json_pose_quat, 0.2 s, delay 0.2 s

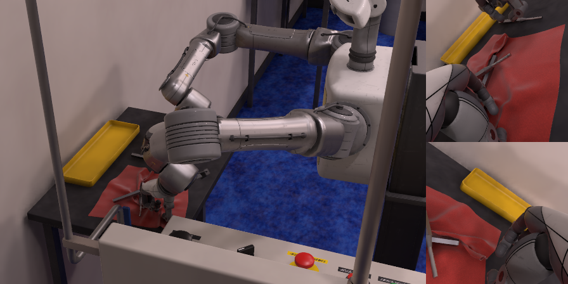R 585 60 58, 0 0 -100, 98 -17 0, 10, tips 17 32 122, 18 70 124, 7 47 80, -11 43 71. L 525 229 4, 1 -1 -100, -84 54 -1, 10, tips 17 -32 122, 18 -70 124, 7 -47 80, -11 -43 71. Base. Camera 49 1444 1067, 22 -81 -54, -96 -26 1
{"right": {"position": [0.585, 0.060, 0.058], "rotation": [0.002, 0.766, 0.643, -0.001], "gripper": 0.010, "thumb": [0.017, 0.032, 0.122], "index": [0.018, 0.070, 0.124], "middle": [0.007, 0.047, 0.080], "ring": [-0.011, 0.043, 0.071]}, "left": {"position": [0.525, 0.229, 0.004], "rotation": [0.001, -0.479, 0.878, -0.006], "gripper": 0.010, "thumb": [0.017, -0.032, 0.122], "index": [0.018, -0.070, 0.124], "middle": [0.007, -0.047, 0.080], "ring": [-0.011, -0.043, 0.071]}, "base": [0.000, 0.000, 0.000]}

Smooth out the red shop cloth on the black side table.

{"right": {"position": [0.543, 0.063, 0.043], "rotation": [0.000, 0.615, 0.789, -0.003], "gripper": 0.011, "thumb": [0.016, 0.031, 0.122], "middle": [0.007, 0.048, 0.079], "ring": [-0.011, 0.043, 0.070]}, "left": {"position": [0.525, 0.229, 0.002], "rotation": [0.001, -0.480, 0.877, -0.004], "gripper": 0.012, "thumb": [0.017, -0.032, 0.123], "index": [0.017, -0.074, 0.125], "middle": [0.006, -0.047, 0.079]}}
